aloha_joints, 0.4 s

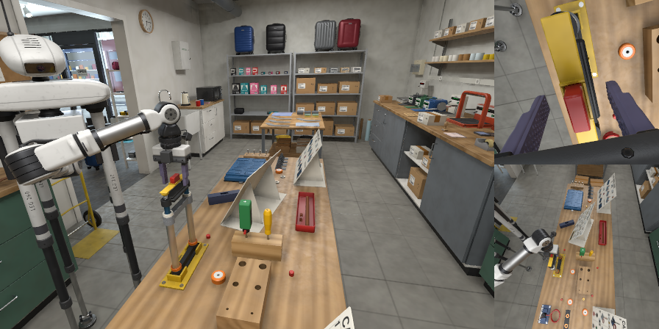R joints 10 106 -73 98 -72 105 -43, 603 320 342, 0 -2 -100, 70 72 -1, 63. Torso joints 683. Base. Camera 1398 120 685, -80 48 -35, 53 85 -3
[0.171, 1.845, -1.283, 1.708, -1.252, 1.824, -0.757, 0.57, 0.683, 0.000, 0.000, 0.000]

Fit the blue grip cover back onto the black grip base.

[0.165, 1.867, -1.264, 1.683, -1.232, 1.845, -0.764, 0.58, 0.683, 0.000, 0.000, 0.000]
